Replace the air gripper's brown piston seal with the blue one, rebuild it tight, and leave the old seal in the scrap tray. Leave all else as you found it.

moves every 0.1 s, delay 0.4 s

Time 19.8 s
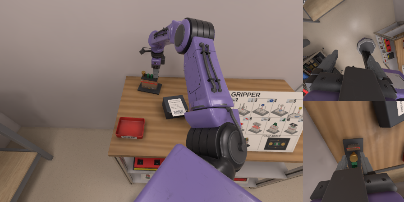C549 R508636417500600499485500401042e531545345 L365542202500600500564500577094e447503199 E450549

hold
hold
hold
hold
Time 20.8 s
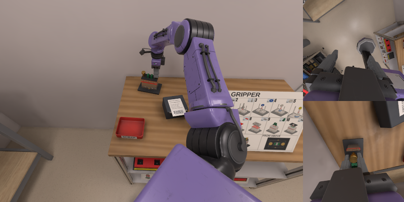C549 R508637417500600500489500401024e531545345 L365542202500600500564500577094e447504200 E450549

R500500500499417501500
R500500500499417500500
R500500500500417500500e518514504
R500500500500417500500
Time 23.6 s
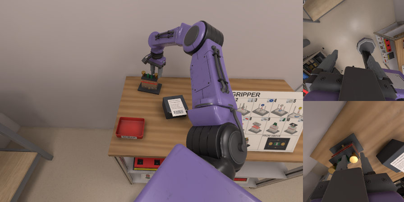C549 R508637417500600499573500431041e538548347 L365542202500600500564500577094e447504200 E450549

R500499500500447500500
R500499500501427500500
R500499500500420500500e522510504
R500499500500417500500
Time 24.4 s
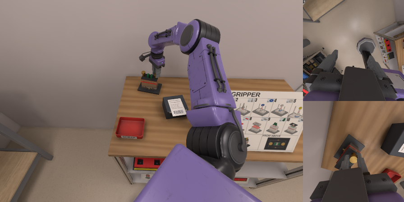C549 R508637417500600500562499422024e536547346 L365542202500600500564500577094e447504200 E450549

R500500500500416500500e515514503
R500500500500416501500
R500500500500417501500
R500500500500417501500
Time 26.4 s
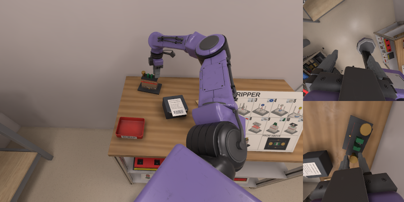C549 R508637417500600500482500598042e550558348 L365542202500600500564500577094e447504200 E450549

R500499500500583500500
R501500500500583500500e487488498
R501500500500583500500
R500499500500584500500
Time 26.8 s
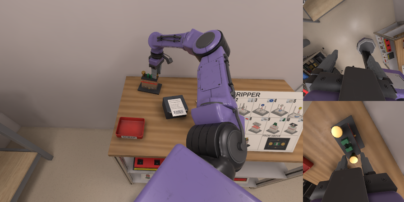C549 R508637417500600500561500580042e548555348 L365542202500600500564500577094e447504200 E450549

R500499500500584500500
R500499500500584500500e483489497
R500500500500583500500
R500500500500583500500
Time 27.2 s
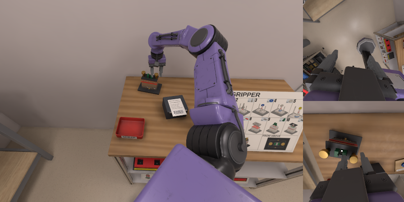C549 R508637417500600500600500503042e543551347 L365542202500600500564500577094e447504200 E450549

R500500500500583500500
R500499500500575500474e482493496
R500499500500534500500
R500499500500486500500
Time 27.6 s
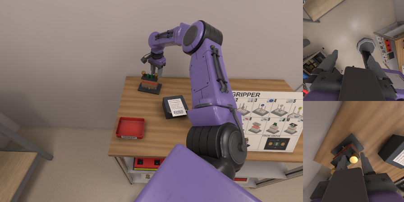C549 R508637417500600499564500423042e538548346 L365543202500600500564500577094e447504200 E450549

R500499500500446500500
R500499500500427500500e520508503
R500499500500420500500
R500499500500418500500
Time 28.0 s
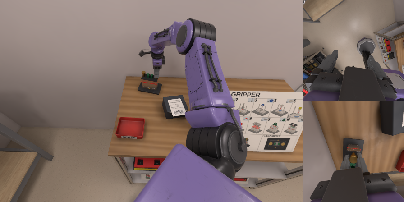C549 R509637417500600499504499400025e532546345 L365542202500600500564500577094e448503200 E450549

R500499500500417501500
R500500500500416501500e520512503
R500500500500416501500
R500500500500417501500
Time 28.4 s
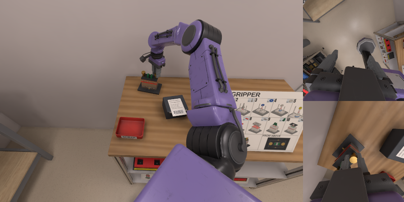C549 R508637417500600500571499429025e537547346 L365542202500600500564500577094e447503200 E450549

R500500500500417500500e517514502
R500500500500417500500
R500500500500417500500
R500500500499416500500
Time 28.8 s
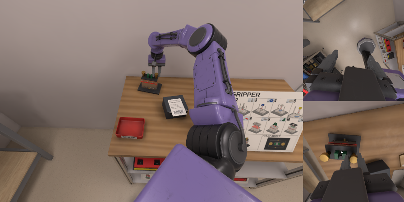C549 R508637417500600500599500511025e543551347 L365542202500600500564500577094e447504200 E450549

R500500500499416500500
R500500500499425500500
R500500500499466500500e505507500
R500500500500515501517
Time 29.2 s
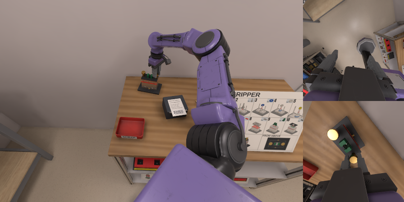C549 R508637417500600500554500584025e547555348 L365542202500600500564500577094e447504200 E450549

R500500500500553500500
R500500500500573500500
R500499500500580500500
R500499499500582500500e490489498
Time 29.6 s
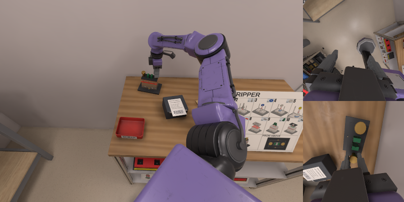C549 R508637417500600500491500600025e549558348 L365542202500600500564500577094e447504200 E450549

R500499499500583500500
R500500499500583500500
R501500500500584500500
R500499501500584500500e485489498
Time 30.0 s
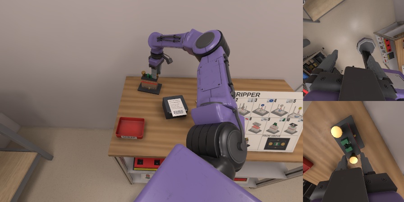C549 R508637417500600500560500580042e547555348 L365543202500600500564500577094e447504200 E450549

R500499500500584500500
R500499500500583500500
R501500500500583500500
R500500500500583500500
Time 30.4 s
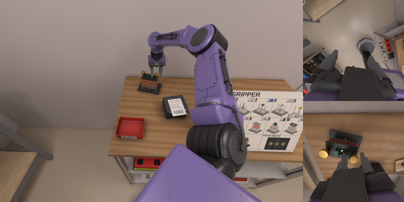C549 R508637417500600500600500503042e543551347 L365542202500600500564500577094e447504200 E450549

R500500500500583500500e480491496
R500499500501575500474
R500499500501534500500
R500499500500486500500
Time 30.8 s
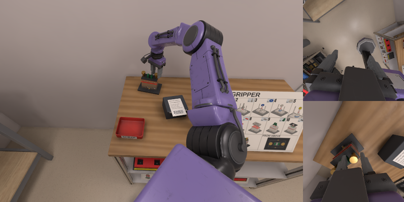C549 R508637417500600499565499424042e538548347 L365542202500600500564500577094e447504200 E450549

R500499500500447500500e515506503
R500499500500427500500
R500499500500420500500
R500499500500417500500
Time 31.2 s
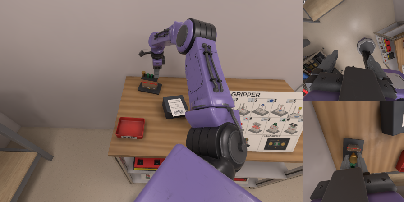C549 R509637417500600500505500400024e533545345 L365543202500600500564500577094e448503200 E450549

R500499500500417501500e521512503
R500499500500417501500
R500499500500417501500
R500499500500417500500e518514503
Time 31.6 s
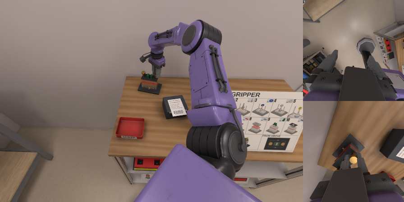C549 R508637417500600500571500429024e537547346 L365542202500600500564500577094e447504200 E450549

R500500500500416500500
R500500500500416500500
R500500500500416500500
R500500500500417500500
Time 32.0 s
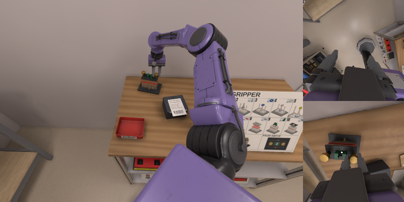C549 R508637417500600500599500511024e543550347 L365542202500600500564500577094e447504199 E450549

R500500500499417500500e510514501
R500500500499421500500
R500500500499441500500
hold
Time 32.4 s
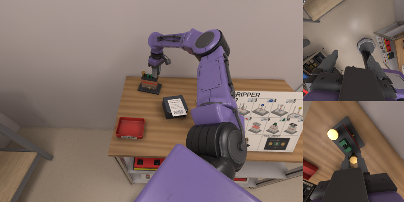C549 R508637417500600500553500585024e547555348 L365543202500600500564500577094e447504200 E450549

hold
hold
hold
hold
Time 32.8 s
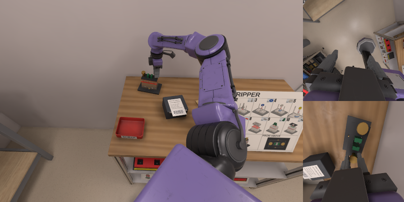C549 R508637417501600500479500598024e550558348 L365542202500600500564500577094e447504200 E450549

R500500500500524500518
R500500500500549500500
R500500500500570500500
R500500500500579500500e492490499
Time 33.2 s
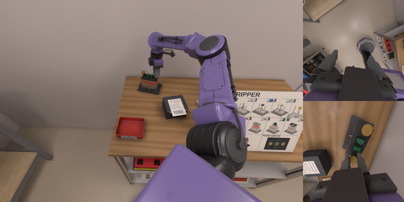C549 R508637417500600500472500596024e550559348 L365542202500600500564500577094e447504200 E450549

R500500500500582500500
R501500500500583500500
R500499500500584500500
R501499500500584500500e487488498
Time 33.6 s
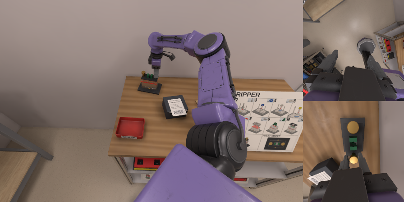C549 R508637417500600500520500598042e549557348 L365542202500600500564500577094e447504200 E450549

R500499500500584500500
R500499500500583500500
R500499500500583500500e485488496
R500500500500583500500
